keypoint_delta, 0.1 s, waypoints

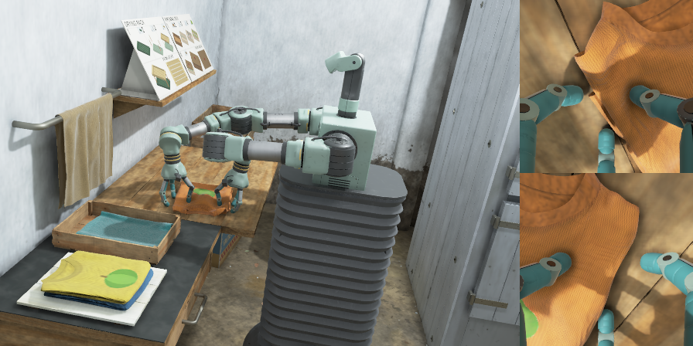R -232 774 1695, 15 99 -3, -98 15 15, 77, tips 0 -47 147, 40 23 147, -41 23 147. L -29 775 1692, -18 98 0, -98 -18 -2, 53, tips 0 35 147, 30 -17 147, -30 -17 147. Base. Camera 1593, 4 35 94, 99 -11 0

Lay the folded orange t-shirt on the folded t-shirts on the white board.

R501500500489503501507499499t500505500i496498500m505498500 L500501500509501500491498499t500495500i496503500m504503500 B500499500
